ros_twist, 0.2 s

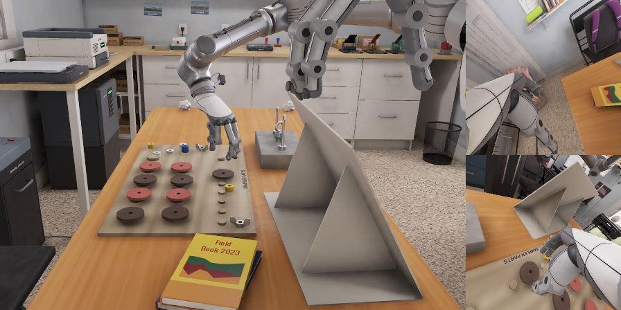R 585 -392 86, -1 1 -100, -33 94 1, 65, tips 12 10 134, 26 91 136, 7 91 136, -11 43 72. L 639 284 388, 0 0 -100, -100 0 0, 104, tips 9 10 133, 25 -112 135, 6 -113 135, -11 -113 131. Base. Camera 864 626 453, -27 -90 -34, -96 28 2

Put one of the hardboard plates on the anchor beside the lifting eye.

right_twist: {linear: {x: 0.013, y: 0.008, z: -0.058}, angular: {x: 0.00, y: 0.00, z: 0.04}}
right_gripper: {position: 0.065}
right_thumb: {thumb_x: 0.000, thumb_y: 0.000, thumb_z: 0.000}
right_index: {index_x: 0.000, index_y: 0.000, index_z: 0.000}
right_middle: {middle_x: 0.000, middle_y: 0.000, middle_z: 0.000}
right_ring: {ring_x: 0.000, ring_y: 0.000, ring_z: 0.000}
left_twist: {linear: {x: 0.000, y: 0.000, z: 0.000}, angular: {x: 0.00, y: 0.00, z: 0.00}}
left_gripper: {position: 0.104}
left_thumb: {thumb_x: 0.000, thumb_y: 0.000, thumb_z: 0.000}
left_index: {index_x: 0.000, index_y: 0.000, index_z: 0.000}
left_middle: {middle_x: 0.000, middle_y: 0.000, middle_z: 0.000}
left_ring: {ring_x: 0.000, ring_y: 0.000, ring_z: 0.000}
cmd_vel: {linear: {x: 0.000, y: 0.000}, angular: {z: 0.00}}
